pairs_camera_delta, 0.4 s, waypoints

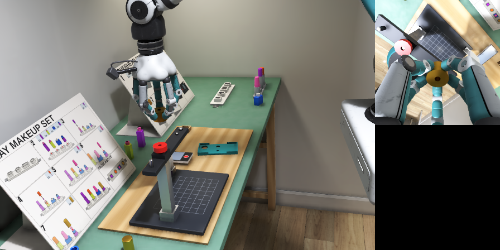R -70 -34 1014, 9 90 42, 52 -40 75, 30, tips 0 -23 147, 22 -7 147, 13 19 146, -14 18 147, -22 -7 147. Base. Camera 670, -10 -90 -42

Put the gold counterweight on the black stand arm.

position x=-15 y=+49 z=-96 rotation rx=-1.1 ry=-9.3 rz=-4.3 grip=-15 thumb thumb_x=+0 thumb_y=+10 thumb_z=-5 index index_x=-15 index_y=+5 index_z=-8 middle middle_x=-8 middle_y=-11 middle_z=-6 ring ring_x=+11 ring_y=-14 ring_z=-9 little little_x=+11 little_y=+5 little_z=-5 | base forward=+0 left=+0 turn_left=+0.0
